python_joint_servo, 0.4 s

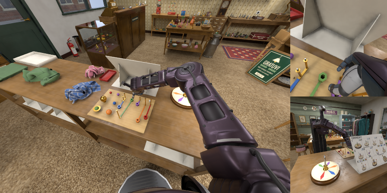R joints 95 15 -124 77 65 -52 121, 615 -25 80, 4 33 -94, 82 -56 -16, 22, tips 13 15 104, 13 63 105, 5 37 62, -9 34 55, -18 33 50. Torso joints 687. Base. Head -10 47. Camera 131 -15 588, 67 -12 -73, -17 -98 0
arm.servo_j([1.652, 0.254, -2.156, 1.348, 1.141, -0.912, 2.105])
arm.gripper.move(0.022)
arm.move_thumb(0.013, 0.015, 0.104)
arm.move_index(0.013, 0.063, 0.105)
arm.move_middle(0.005, 0.037, 0.062)
arm.move_ring(-0.009, 0.034, 0.055)
arm.move_little(-0.018, 0.033, 0.050)
torso.move(0.687)
base.move(0.000, 0.000, 0.000)
head.move(-0.174, 0.820)

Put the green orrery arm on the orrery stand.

arm.servo_j([1.593, 0.238, -2.160, 1.308, 1.089, -0.888, 2.130])
arm.move_middle(0.005, 0.037, 0.063)
arm.move_little(-0.018, 0.033, 0.051)
